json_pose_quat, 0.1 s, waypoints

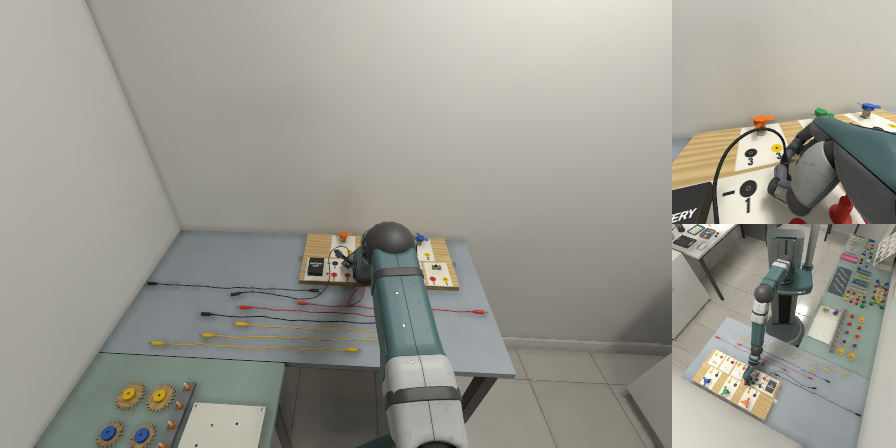R 755 -196 38, 60 31 -74, 52 -85 6, 1, tips 19 35 106, 19 57 107, 7 45 63. Base. Camera 19 142 873, 72 -29 -63, -37 -93 0
{"arm": {"position": [0.755, -0.196, 0.038], "rotation": [0.070, -0.895, -0.262, -0.353], "gripper": 0.001, "thumb": [0.019, 0.035, 0.106], "index": [0.019, 0.057, 0.107], "middle": [0.007, 0.045, 0.063]}, "base": [0.000, 0.000, 0.000]}

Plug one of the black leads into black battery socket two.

{"arm": {"position": [0.755, -0.195, 0.036], "gripper": 0.000, "thumb": [0.018, 0.045, 0.101], "index": [0.020, 0.047, 0.102]}}
